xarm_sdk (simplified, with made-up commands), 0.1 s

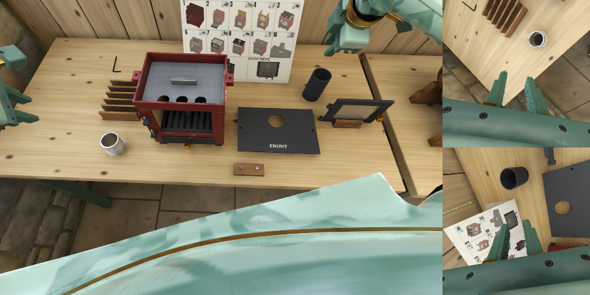R 493 -403 292, 40 -14 -91, -85 31 -42, 23. L 453 301 312, 42 6 -91, -90 -14 -42, 31. Base. Head -14 64. Camera 107 -15 655, 43 -11 -90, -25 -97 0
right.set_servo_cartesian([492.5, -402.7, 291.8, -155.2, 0.3, -109.9])
right.set_gripper_position(181)
left.set_servo_cartesian([453.5, 301.1, 312.0, -155.1, -0.3, -81.5])
left.set_gripper_position(238)
base.move(0.0, 0.0, 0.0)
head.move(-14.4, 63.6)

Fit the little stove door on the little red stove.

right.set_servo_cartesian([483.7, -420.3, 284.1, -157.6, 1.6, -109.2])
right.set_gripper_position(274)
left.set_servo_cartesian([453.4, 301.1, 312.0, -155.0, -0.3, -81.5])
base.move(0.1, 0.1, 0.0)
